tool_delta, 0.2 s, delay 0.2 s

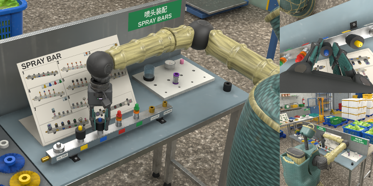R -96 962 1312, 0 100 0, -100 0 -6, 30. Base. Camera 1050, 2 54 84, 100 -4 0

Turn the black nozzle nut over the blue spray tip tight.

R499501499499500598490 B500500500
